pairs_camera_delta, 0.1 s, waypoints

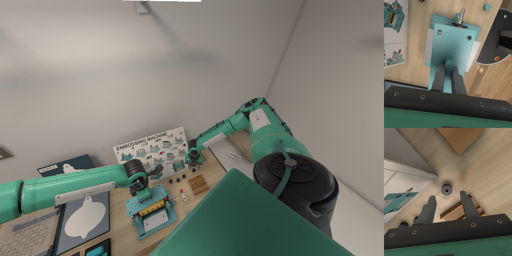R 14 265 902, 0 76 66, 100 5 -6, 48. L -205 312 622, 0 74 67, 49 58 -65, 13. Base. Camera 843, 0 -75 -66

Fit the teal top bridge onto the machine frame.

R: position x=+0 y=+0 z=+1 rotation rx=+0.0 ry=-0.1 rz=-0.1 | L: position x=+11 y=+16 z=+7 rotation rx=-0.1 ry=+2.6 rz=+2.3 grip=-13 | base forward=+0 left=-1 turn_left=+0.0
